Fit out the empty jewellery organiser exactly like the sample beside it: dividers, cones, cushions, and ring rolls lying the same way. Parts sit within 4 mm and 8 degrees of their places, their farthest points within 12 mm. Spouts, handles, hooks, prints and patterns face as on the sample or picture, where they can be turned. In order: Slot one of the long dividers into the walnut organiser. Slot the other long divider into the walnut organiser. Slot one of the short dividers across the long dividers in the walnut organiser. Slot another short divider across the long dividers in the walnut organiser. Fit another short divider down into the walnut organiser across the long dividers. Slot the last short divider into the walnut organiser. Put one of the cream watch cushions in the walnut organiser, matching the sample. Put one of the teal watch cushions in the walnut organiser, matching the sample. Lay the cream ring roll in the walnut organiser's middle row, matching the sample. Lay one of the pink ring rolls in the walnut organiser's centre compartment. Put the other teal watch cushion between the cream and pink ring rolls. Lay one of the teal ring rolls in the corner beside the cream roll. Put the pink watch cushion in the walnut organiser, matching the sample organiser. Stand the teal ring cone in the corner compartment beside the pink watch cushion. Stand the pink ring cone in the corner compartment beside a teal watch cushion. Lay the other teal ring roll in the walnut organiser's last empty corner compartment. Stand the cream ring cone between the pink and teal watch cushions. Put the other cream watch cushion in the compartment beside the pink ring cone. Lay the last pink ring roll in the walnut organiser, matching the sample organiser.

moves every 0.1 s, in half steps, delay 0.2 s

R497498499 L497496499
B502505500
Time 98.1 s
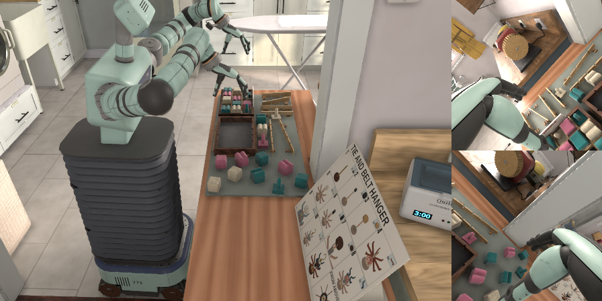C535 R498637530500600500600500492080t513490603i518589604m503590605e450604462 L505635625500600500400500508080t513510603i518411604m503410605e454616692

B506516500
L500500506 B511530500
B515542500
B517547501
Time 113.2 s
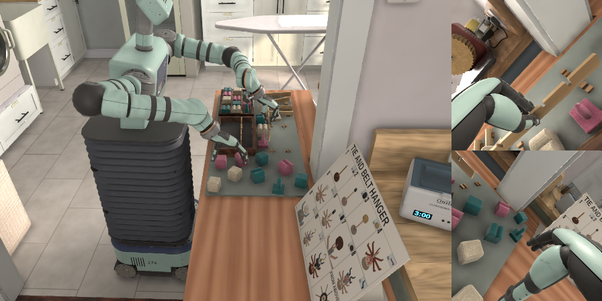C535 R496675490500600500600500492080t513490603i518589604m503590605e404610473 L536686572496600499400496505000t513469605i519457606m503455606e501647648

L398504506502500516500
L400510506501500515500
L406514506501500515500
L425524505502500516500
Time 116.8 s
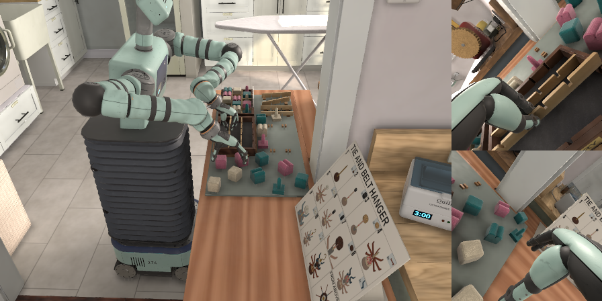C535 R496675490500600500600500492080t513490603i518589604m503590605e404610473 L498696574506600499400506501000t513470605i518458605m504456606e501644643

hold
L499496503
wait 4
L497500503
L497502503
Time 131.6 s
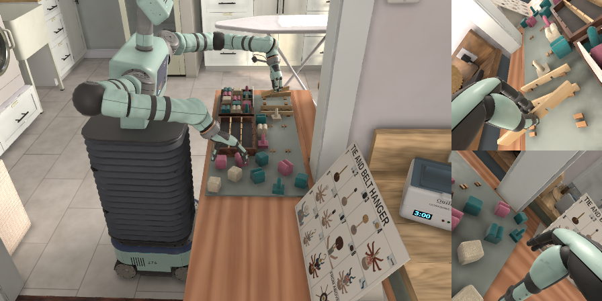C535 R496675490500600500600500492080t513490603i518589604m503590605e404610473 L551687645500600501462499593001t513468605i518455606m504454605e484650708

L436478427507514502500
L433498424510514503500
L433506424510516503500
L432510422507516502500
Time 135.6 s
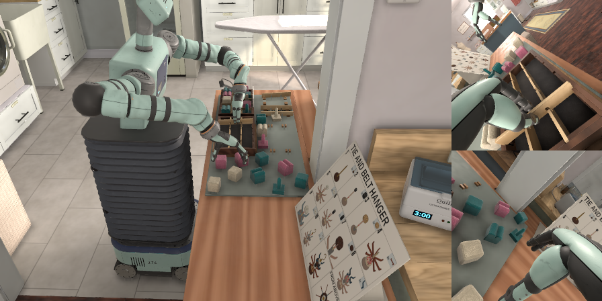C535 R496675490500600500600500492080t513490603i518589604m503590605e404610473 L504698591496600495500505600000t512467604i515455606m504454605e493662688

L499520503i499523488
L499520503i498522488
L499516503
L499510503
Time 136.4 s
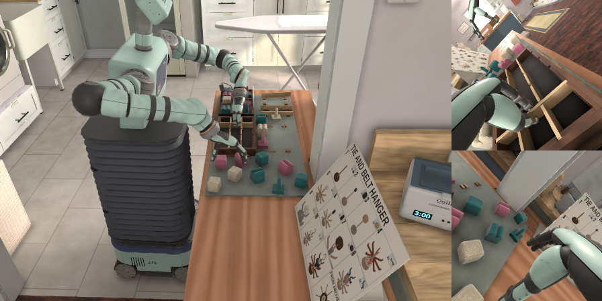C535 R496675490500600500600500492080t513490603i518589604m503590605e405610473 L504702591496600495500505600000t512466604i518456606m503454605e491666687

Lt500501500i500499500m500499500
Lt500501500i500499500m500499500
Lt500501500i500498500m500498500
Lt500502500i500498500m500497500
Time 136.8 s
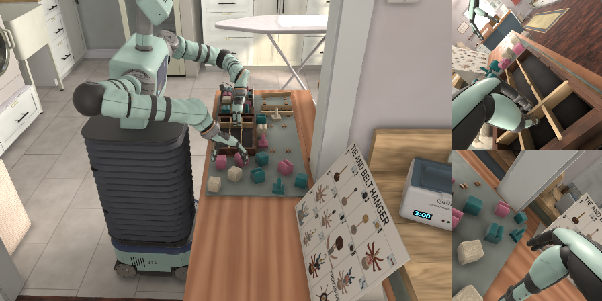C535 R496675490500600500600500492080t513490603i518589604m503590605e404610473 L504702591495600495500505600001t512468605i518455606m503453605e491666687

Lt500505500i500493500m500494500
L499494503t500507499i500492499m500494500
L499484503i500494499m501496500
L498470501t500503500
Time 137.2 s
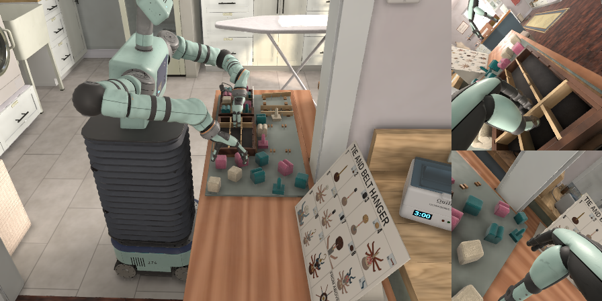C535 R496675490500600500600500492080t513490603i518589604m503590605e404610473 L504702591495600495500505600006t512470605i518452606m503450605e491666687

L496448501
L500430506
L512424521
L525430540
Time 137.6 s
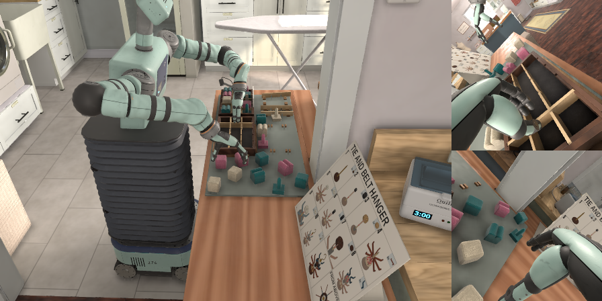C535 R496675490500600500600500492080t513490603i518589604m503590605e404609473 L504694591496600495500505600016t512476604i518446605m504446605e493662688

L539456562502498499500
L552484581
L559498587502498499500
L559504587502498499500
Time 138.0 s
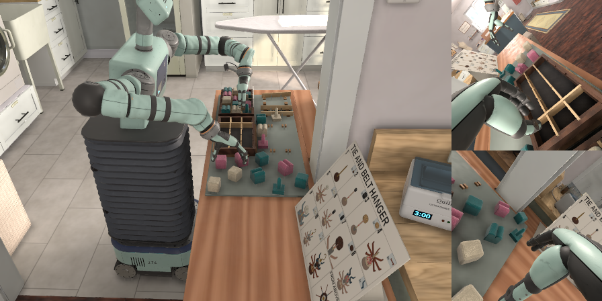C535 R496675490500600500600500492080t513490603i518589604m503590605e404609473 L512682602496600496499504600016t512475605i518446605m504446605e493652694

L556506586502496499500
L557506588503496497500
L557504588
L556504586502498499500
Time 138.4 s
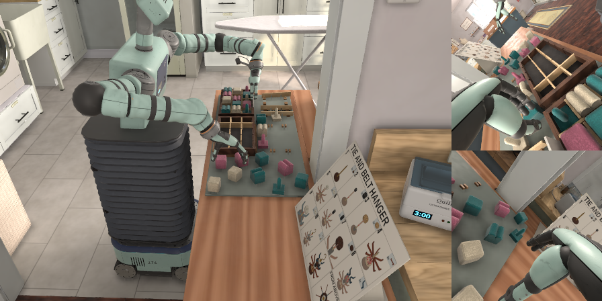C535 R496675490500600500600500492080t513490603i518589604m503590605e404609473 L525683621497600497497503600016t512475605i518446605m504446605e487651704

L556506586504498499500
L556506586504498499500
L558506586503496497500
L558506586
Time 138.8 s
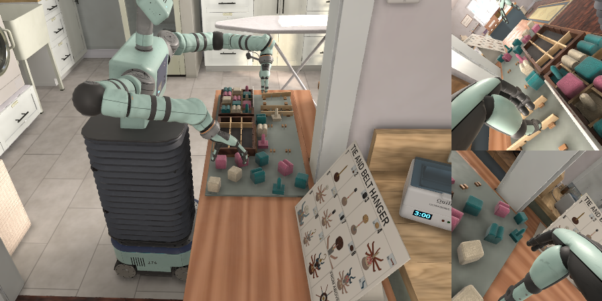C535 R496675490500600500600500492080t513490603i518589604m503590605e404609473 L538685640497600498496502600016t512475605i518446605m504446605e484650708

L555508584504498499500
L552516579504498499500
L537532557
L523542534503498497500
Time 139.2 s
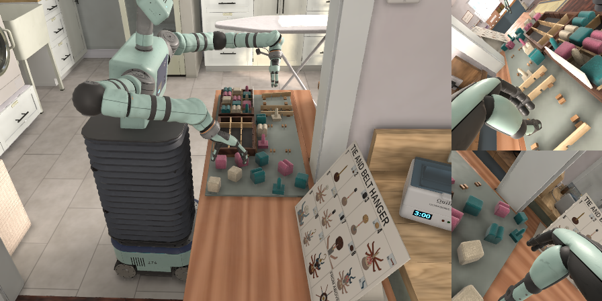C535 R496675490500600500600500492080t513490603i518589604m503590605e404609473 L552687659498600499494501600016t512475605i518446605m504446605e485650707

L510538516
L499524504502498499500
L497510499
L497500499
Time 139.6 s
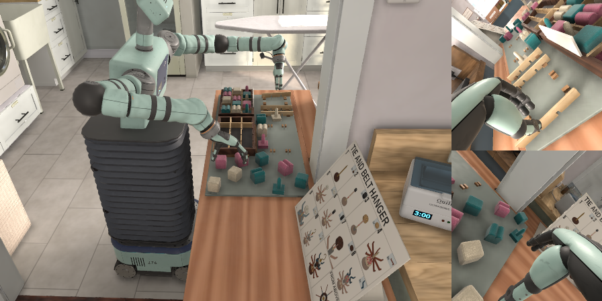C535 R496675490500600500600500492080t513490603i518589604m503590605e404609473 L556696666499600500493500600016t512475605i518446605m504446605e487653704

hold
hold
L497504499
L497512499
L497520499499500498500
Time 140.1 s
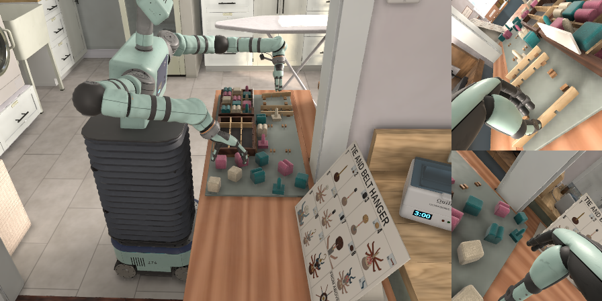C535 R496675490500600500600500492080t513490603i518589604m503590605e404609473 L556697666499600500493500600016t512475605i518446605m504446605e486654704

L497526499t501496500i500501500m500502500
L496522499t501494500i500504500m500505500
L496514499
Lt500495500i500504500m500505500
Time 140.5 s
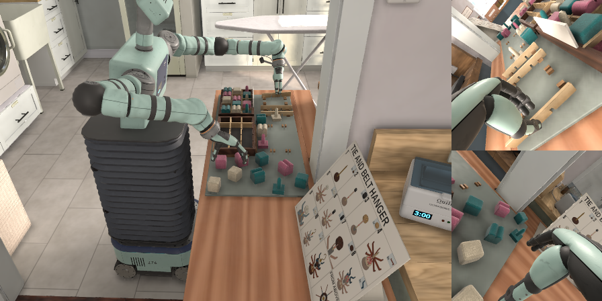C535 R496675490500600500600500492080t513490603i518589604m503590605e404609473 L556701666500600500492500600016t512475605i518446605m504447605e486656703

L498498501t500495500i500504500m500505500
Lt500495500i500504500m500505500
Lt500495500i500504500m500505500
Lt500500499i500504500m500500499
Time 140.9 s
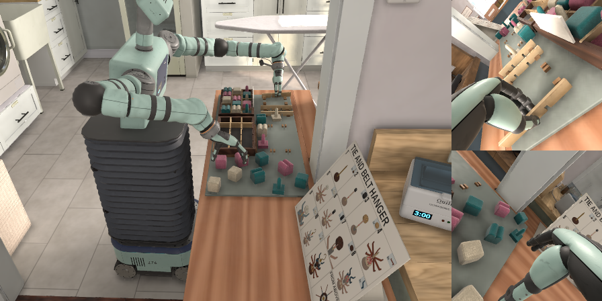C535 R496675490500600500600500492080t513490603i518589604m503590605e404609473 L556704665500600500493500600004t513469605i518451605m504452605e486657703

L498496501t500497499i500501500m500502499
L498486501t500492498i499502499m500503499
L498470501t501490497i499503498m500504499
L496446501
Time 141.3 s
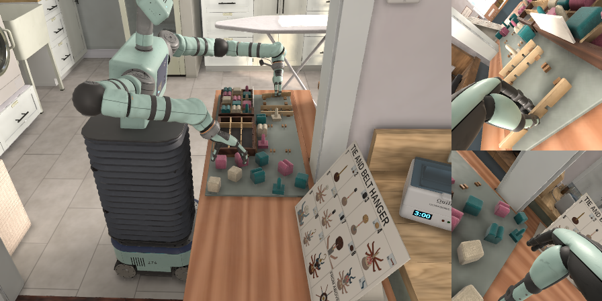C535 R496675490500600500600500492080t513490603i518589604m503590605e404609473 L556703665500600500493500600002t513469605i518454606m504454605e486657703

L496426499i500504498
L493414492502500499500i500505498
L486414478504502499500
L468434452506504500500
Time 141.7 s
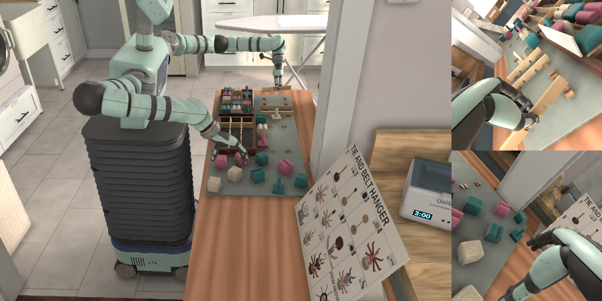C535 R496675490500600500600500492080t513490603i518589604m503590605e404609473 L556693666500600500492500600000t513466605i517453605m503454606e486652705

L454458425507504502500
L446480413507504502500
L444496407504504501500
L443504406504502501500
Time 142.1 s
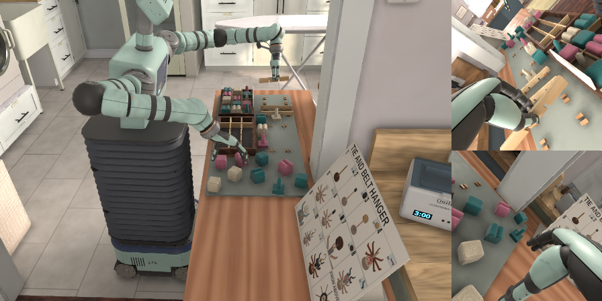C535 R496675490500600500600500492080t513490603i518589604m503590605e404609473 L550679655501600505494495600000t513466605i518453605m503454606e486646707

L442506408504502501500
L442506408504504501500
L444506407507504502500t499492498i500505499m500504498
L444504407507504502500
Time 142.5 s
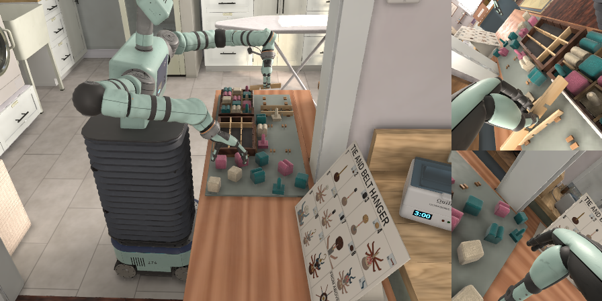C535 R496675490500600500600500492080t513490603i518589604m503590605e404609473 L537679635501600510496490599000t513466605i518453605m503454606e488646704

L442504408504504501500
L442504408504504501500
L444504409506504500500
L444504409506504500500
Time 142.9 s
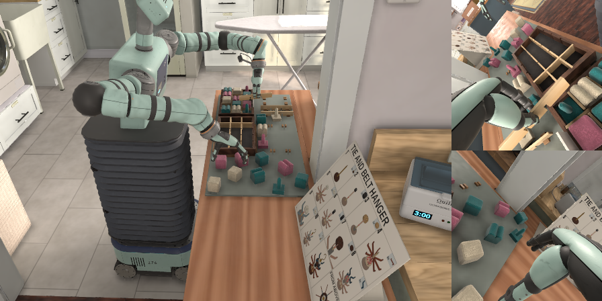C535 R496675490500600500600500492080t513490603i518589604m503590605e404609473 L525681614501599516499484599000t513467605i518453605m503454606e494646694

L444506409504504501500
L443510410504502501500
L447514417506502500500
L461528439506504500500
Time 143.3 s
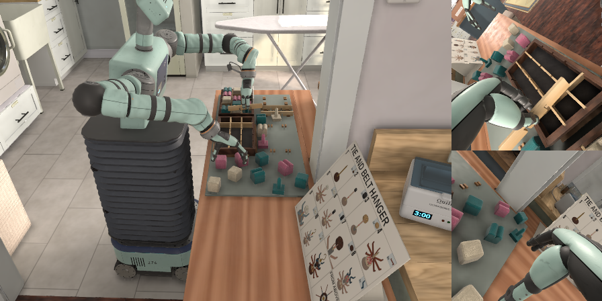C535 R496675490500600500600500492080t513490603i518589604m503590605e404609473 L513683594501598521502479598000t513467605i518453605m503454606e500644678

L474542463504504501500
L486538484
L496524499
L499510503
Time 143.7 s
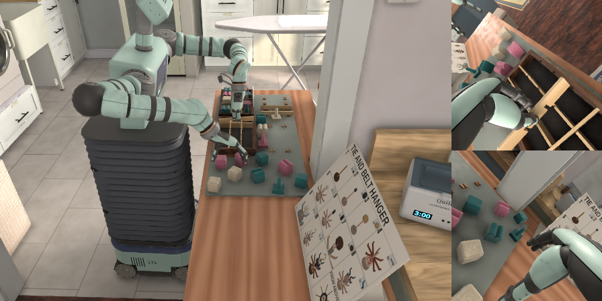C535 R496675490500600500600500492080t513490603i518589604m503590605e404609473 L504690579501596526505474596000t513467605i518453605m503454606e502646663

hold
hold
hold
L500500506501508504500
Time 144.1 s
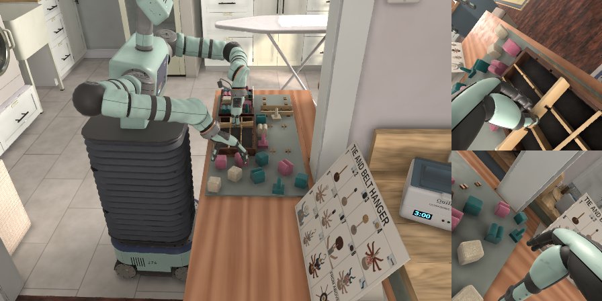C535 R496675490500600500600500492080t513490603i518589604m503590605e404609473 L504694579501597526505474596000t513467605i518453605m503454606e502649663

L501504508503516508500
L499506503502512506500
L497504497
L498502494
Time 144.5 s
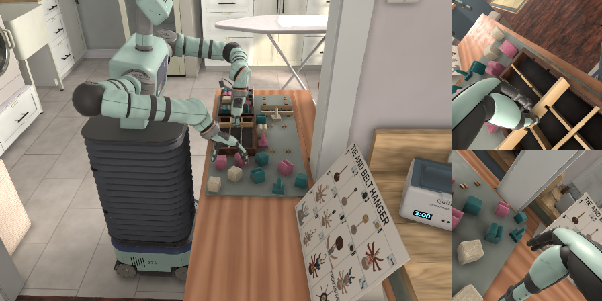C535 R496675490500600500600500492080t513490603i518589604m503590605e404609473 L504694580500596527511473596000t513467605i518453605m503454606e502649662

L498502494498500501500
L498500501487500500500
L499498509477500500500
L500500513473500501500
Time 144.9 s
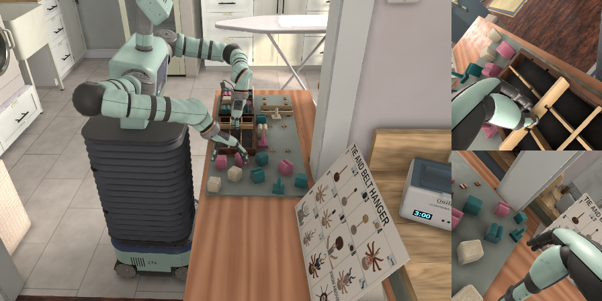C535 R496675490500600500600500492080t513490603i518589604m503590605e404609473 L504696578499596527513473595000t513467605i518453605m503454606e502650661

L498502513471500502500
L500506513473500501500
L500506513477500500500
L499504509485500501500
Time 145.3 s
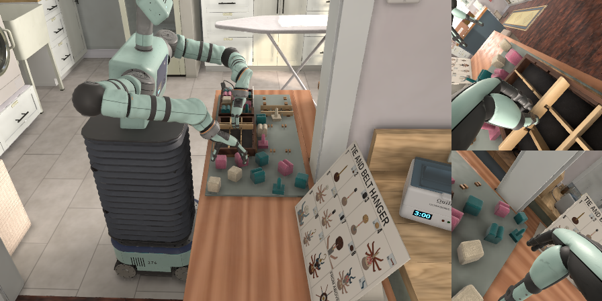C535 R496675490500600500600500492080t513490603i518589604m503590605e404609473 L504696579499600508514492599000t513467605i518453605m503454606e499658670

L499502504
hold
hold
L499502503t501484494i499510496m501506498
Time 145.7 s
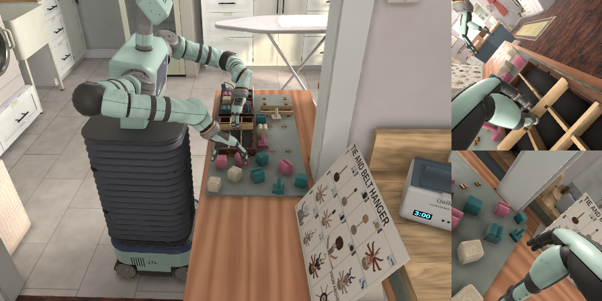C535 R496675490500600500600500492080t513490603i518589604m503590605e404610473 L504697580498600496514504599000t513467605i518453605m503454606e496664675

L497504503t503475487i498516492m501509495
L497510503t504468482i498520489m501511494
L497516503i497520489
L497518503
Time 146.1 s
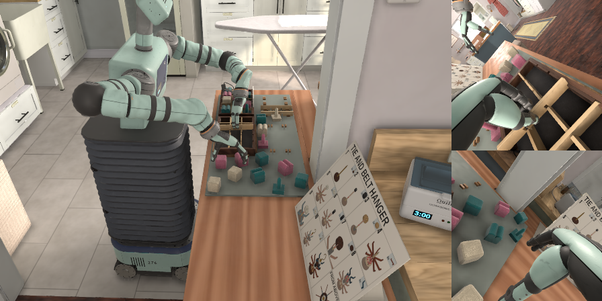C535 R496675490500600500600500492080t513490603i518589604m503590605e404610473 L504697580498600496514504599000t513466605i519454605m504454606e496664675

L499518503
L499520503
L501518502
L501514502
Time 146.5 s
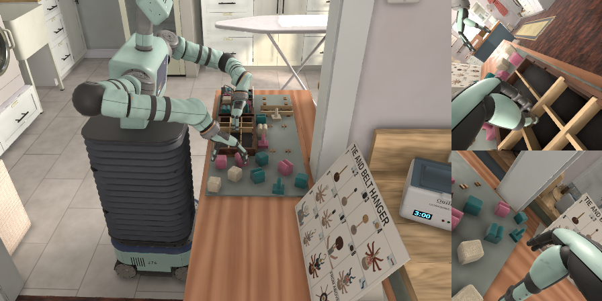C535 R496675490500600500600500492080t513490603i518589604m503590605e404609473 L504701580498600496514504599000t513466605i517454605m504455605e495666675

hold
hold
L499504503t502483493i500510496m500506498
L499498503499500498500t499500500i500501500m500501500
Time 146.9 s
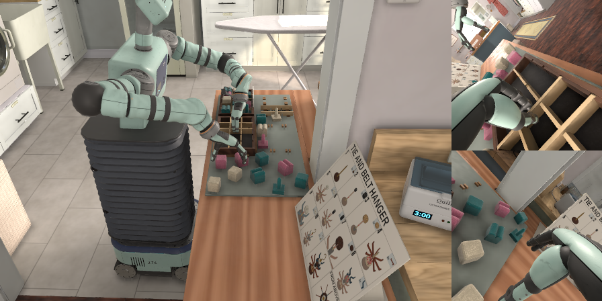C535 R496675490500600500600500492080t513490603i518589604m503590605e405610473 L504702580498600496514504599000t513465605i517454605m504455605e495667675

Lt500501500i500499500m500499500
L499500503500500500500t500501500i499499500m500498500
Lt500501499i499498499m500498499
Lt500502500i500498500m500497500
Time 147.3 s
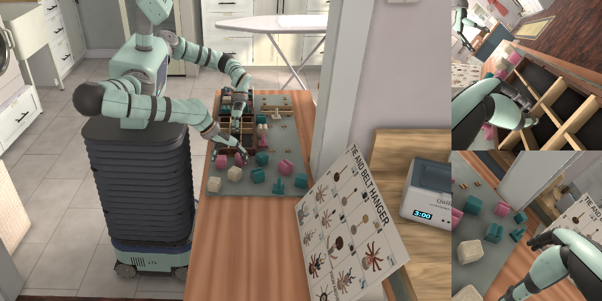C535 R496675490500600500600500492080t513490603i518589604m503590605e405610473 L504702580499600496514504599001t513467605i518453605m503454606e495667675

Lt500509500i500492500m500493500
L497496503m500494500
L497486503t500505500i501496500
L499472503i501500500
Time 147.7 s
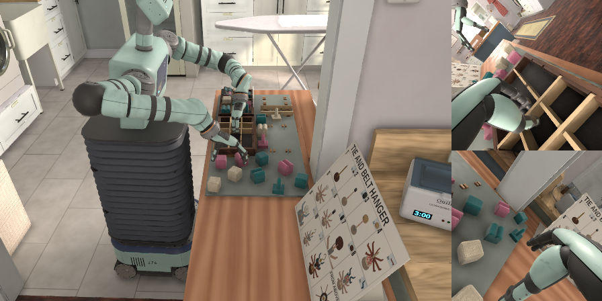C535 R496675490500600500600500492080t513490603i518589604m503590605e404610473 L504702580498600496514504599007t513470605i517450605m503450605e495667675

L501450504
L510434509
L535442528502498499500
L561458546502496499500
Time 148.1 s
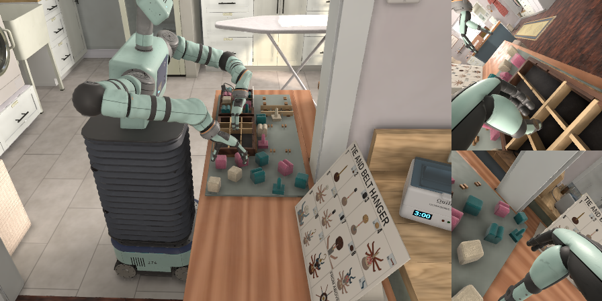C535 R496675490500600500600500492080t513490603i518589604m503590605e404609473 L504696580498600496514504599016t513475605i518446605m503446605e496663676

L573474557502496499500
L578488559
L578494559502496499500
L578494559
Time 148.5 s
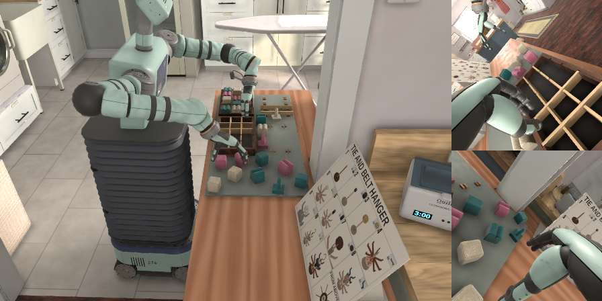C535 R496675490500600500600500492080t513490603i518589604m503590605e404609473 L516687589499600497512503599016t513475605i518446605m503446605e497656681

L579492561501496497500
L579494561501496497500
L578494559502496499500
L576496558504496499500
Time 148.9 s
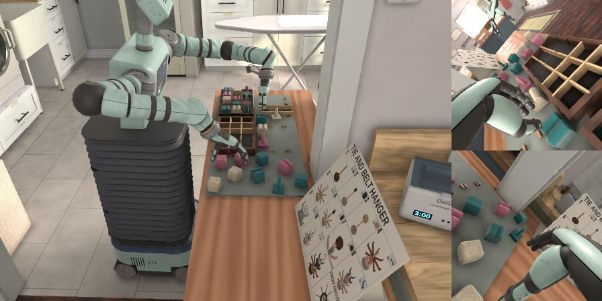C535 R496675490500600500600500492080t513490603i518589604m503590605e404609473 L534686602499600498509502600016t513475605i518446605m503446605e497654684

L573506555503496497500
L564520549
L541536532503496497500
L515546514
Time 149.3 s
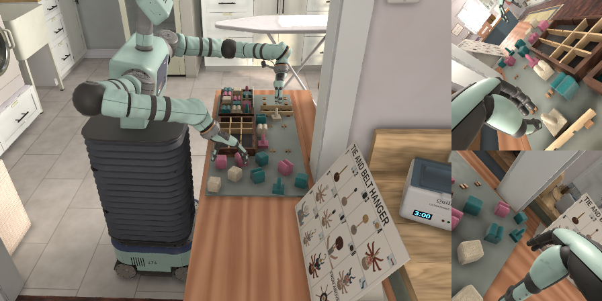C535 R496675490500600500600500492080t513490603i518589604m503590605e404609473 L552686614499600499507501600016t513475605i518446605m503446605e498651681

L502538506
L498524501
hold
hold
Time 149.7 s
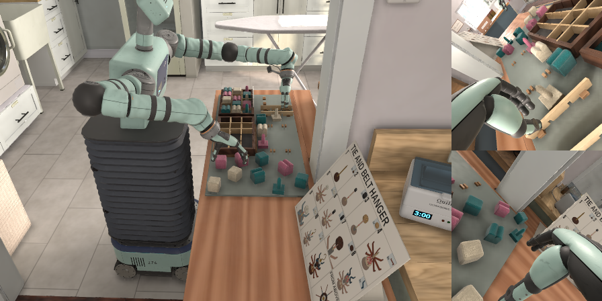C535 R496675490500600500600500492080t513490603i518589604m503590605e404609473 L558695619500600500505500600016t513475605i518446605m503446605e498655678

hold
L498504501
L496514501
L496522501
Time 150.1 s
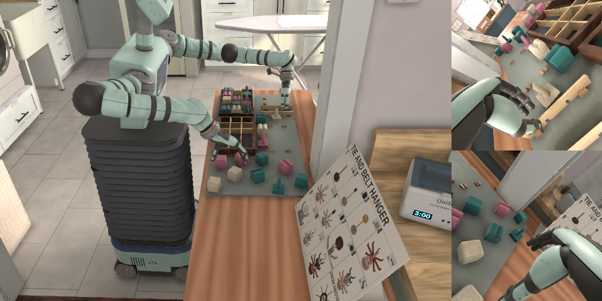C535 R496675490500600500600500492080t513490603i518589604m503590605e404609473 L558696618501600500505500600016t513475605i518446605m503446605e498655677

L498526501t500496499i500502500m500502500
L498522501499500503500t500494499i500504500m500505500
L496514501t500494500
L496504501i500504500m500505500
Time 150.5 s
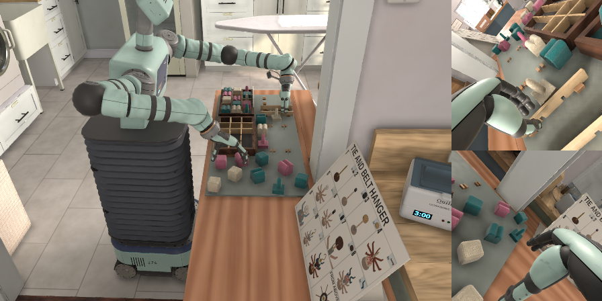C535 R496675490500600500600500492080t513490603i518589604m503590605e404609473 L558701618501600500505500600015t513475605i518447605m503446605e498658677

Lt500497500i500504500m500505500
Lt500496500i500504500m500505500
Lt500495500i500504500m500505500
Lt500501500i500505500m500500499
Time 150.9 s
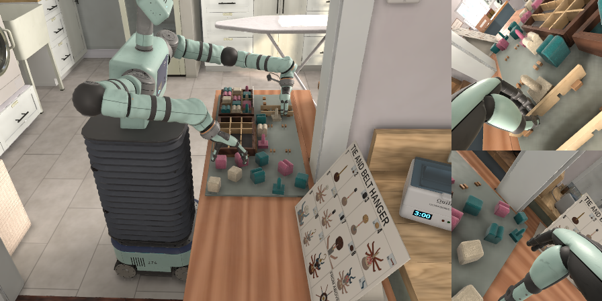C535 R496675490500600500600500492080t513490603i518589604m503590605e404609473 L558704618499600500505500600005t513469605i518451605m503452605e498659676

L498496501t500500499i500505500m500500499
L498486501t500494498i499502499m500503499
L497470503t501489497i499503498m500504499
L497446503i499502498
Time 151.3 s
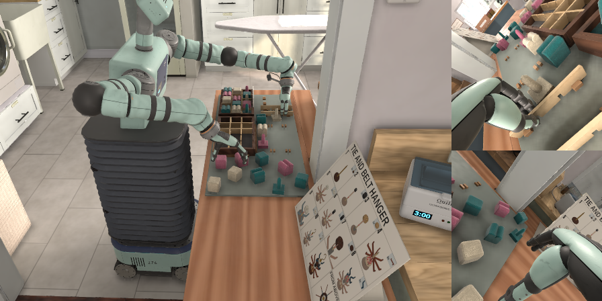C535 R496675490500600500600500492080t513490603i518589604m503590605e404609473 L558703618499600500505500600003t513470605i518455606m503454605e498659676

L496428499i500503498
L481424483504500499500t500492498i500505498
L465430466508500499500
L446454445509500501500
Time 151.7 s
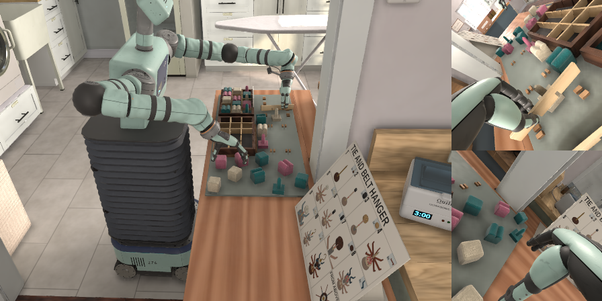C535 R496675490500600500600500492080t513490603i518589604m503590605e404609473 L558693618500600500505500600000t513467605i518453605m503455605e499654677

L433480430509500501500
L426494424508500499500
L424500425508500499500
L426502424509502501500
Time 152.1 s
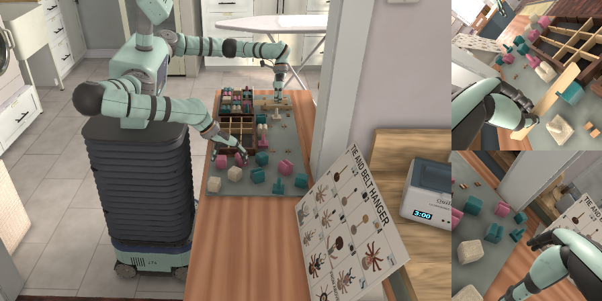C535 R496675490500600500600500492080t513490603i518589604m503590605e404609473 L547683606500600507505493600000t513467605i518454605m503455605e500649677

L426502424509502501500
L426502422506500500500
L426502424506500500500
L427504426509500501500
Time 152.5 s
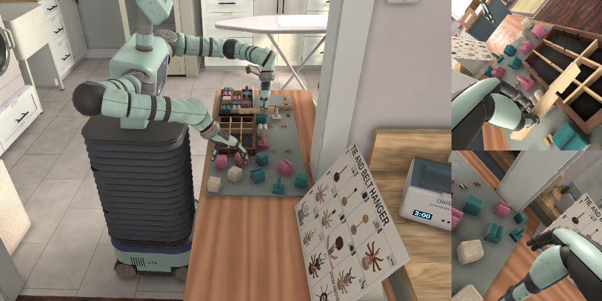C535 R496675490500600500600500492080t513490603i518589604m503590605e404609473 L531684589501599515505485599000t513467605i518454605m503455605e501648670

L430508429509500501500
L444520444508500499500
L461532461508500499500
L479530482
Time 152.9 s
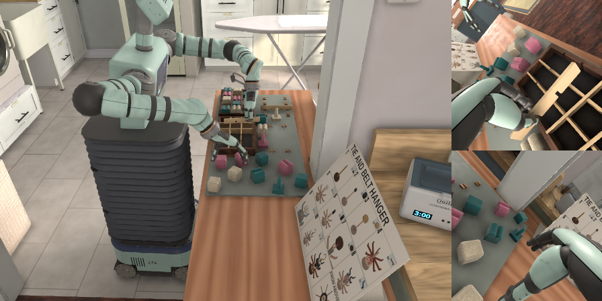C535 R496675490500600500600500492080t513490603i518589604m503590605e404609473 L515686573501598521505479598000t513467605i518454605m503455605e502645657

L492520496502502499500
L497510503
L499502503500500500500
hold
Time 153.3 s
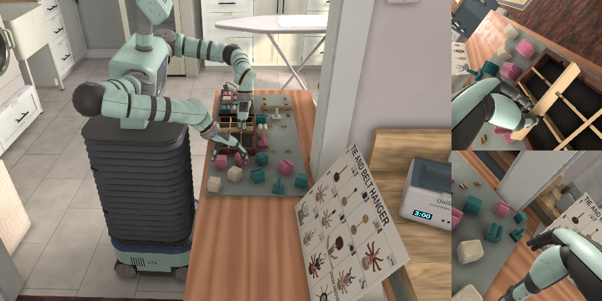C535 R496675490500600500600500492080t513490603i518589604m503590605e404609473 L509693567501597526505474596000t513467605i518454605m503455605e502647650

hold
L499502503503510503500
L499506504506520504500
L498506501503514503500
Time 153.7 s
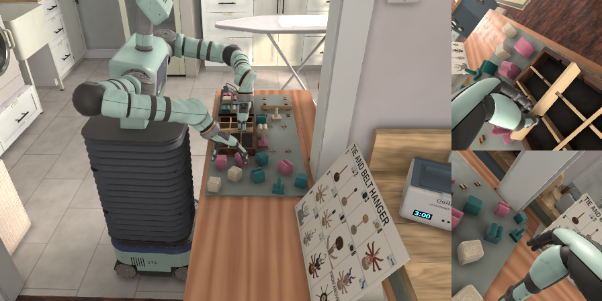C535 R496675490500600500600500492080t513490603i518589604m503590605e404609473 L510693567501597526505474596000t513467605i518454605m503455605e502648650

L499504496
L498502494m501504498
L496502495497502499500
L498500501487500500500
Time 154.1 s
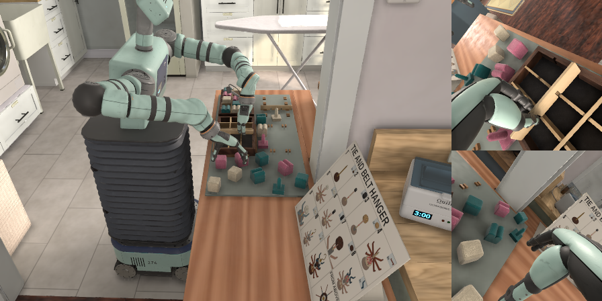C535 R496675490500600500600500492080t513490603i518589604m503590605e404609473 L510695567501596529515471595000t513467605i518454605m503455605e501649648

L499498509477500500500
L498500513473500501500
L498502513471500502500
L500504511473500501500
